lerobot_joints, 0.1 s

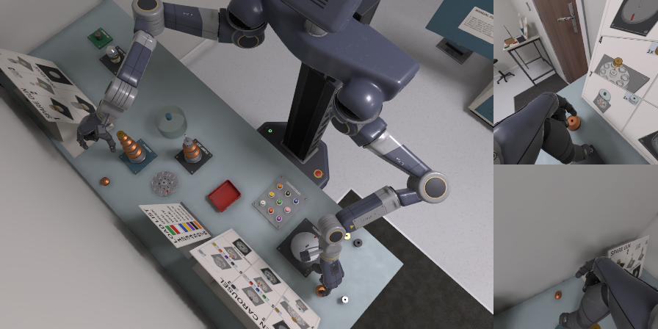R joints 43 98 -83 76 61 -79 93, 658 -275 275, 27 22 -94, 63 -78 -1, 48, tips 15 4 125, 15 89 126, 6 43 74, -10 41 66, -21 39 59. L joints 90 75 -108 104 28 -66 114, 452 475 56, 34 -10 -94, -27 -96 0, 38, tips 15 -10 125, 15 -82 126, 6 -44 74, -10 -40 66, -21 -39 59. Torso joints 598. Base. Camera 633 339 1300, -23 -24 -94, -71 71 0
{"right_j1.pos": 42.7, "right_j2.pos": 98.5, "right_j3.pos": -82.5, "right_j4.pos": 76.1, "right_j5.pos": 60.6, "right_j6.pos": -78.5, "right_j7.pos": 93.5, "right_grip.pos": 50, "right_thumb_x.pos": 15.5, "right_thumb_y.pos": 3.8, "right_thumb_z.pos": 124.7, "right_index_x.pos": 15.4, "right_index_y.pos": 89.3, "right_index_z.pos": 125.6, "right_middle_x.pos": 6.3, "right_middle_y.pos": 43.5, "right_middle_z.pos": 73.9, "right_ring_x.pos": -9.8, "right_ring_y.pos": 40.6, "right_ring_z.pos": 65.6, "right_little_x.pos": -21.5, "right_little_y.pos": 39.0, "right_little_z.pos": 59.4, "left_j1.pos": 89.8, "left_j2.pos": 74.9, "left_j3.pos": -107.5, "left_j4.pos": 103.8, "left_j5.pos": 28.4, "left_j6.pos": -65.6, "left_j7.pos": 113.8, "left_grip.pos": 39, "left_thumb_x.pos": 15.0, "left_thumb_y.pos": -10.3, "left_thumb_z.pos": 124.7, "left_index_x.pos": 15.1, "left_index_y.pos": -82.3, "left_index_z.pos": 125.6, "left_middle_x.pos": 6.0, "left_middle_y.pos": -43.7, "left_middle_z.pos": 74.4, "left_ring_x.pos": -10.3, "left_ring_y.pos": -40.2, "left_ring_z.pos": 65.7, "left_little_x.pos": -21.2, "left_little_y.pos": -39.0, "left_little_z.pos": 59.3, "t1.pos": 597.5, "forward.pos": 0.0, "left.pos": 0.0, "turn_left.pos": 0.0}

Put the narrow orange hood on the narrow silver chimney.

{"right_j1.pos": 42.7, "right_j2.pos": 98.5, "right_j3.pos": -82.5, "right_j4.pos": 76.1, "right_j5.pos": 60.6, "right_j6.pos": -78.5, "right_j7.pos": 93.5, "right_grip.pos": 50, "right_thumb_x.pos": 15.4, "right_thumb_y.pos": 3.8, "right_thumb_z.pos": 124.7, "right_index_x.pos": 15.5, "right_index_y.pos": 89.5, "right_index_z.pos": 125.6, "right_middle_x.pos": 6.3, "right_middle_y.pos": 43.5, "right_middle_z.pos": 73.7, "right_ring_x.pos": -9.8, "right_ring_y.pos": 41.1, "right_ring_z.pos": 65.4, "right_little_x.pos": -20.8, "right_little_y.pos": 39.5, "right_little_z.pos": 58.6, "left_j1.pos": 89.7, "left_j2.pos": 73.7, "left_j3.pos": -107.1, "left_j4.pos": 98.1, "left_j5.pos": 28.1, "left_j6.pos": -64.3, "left_j7.pos": 114.4, "left_grip.pos": 40, "left_thumb_x.pos": 15.0, "left_thumb_y.pos": -10.1, "left_thumb_z.pos": 124.6, "left_index_x.pos": 15.1, "left_index_y.pos": -82.5, "left_index_z.pos": 125.6, "left_middle_x.pos": 6.0, "left_middle_y.pos": -43.7, "left_middle_z.pos": 74.5, "left_ring_x.pos": -10.4, "left_ring_y.pos": -40.4, "left_ring_z.pos": 65.8, "left_little_x.pos": -21.0, "left_little_y.pos": -39.5, "left_little_z.pos": 58.6, "t1.pos": 598.1, "forward.pos": 0.0, "left.pos": 0.0, "turn_left.pos": 0.0}
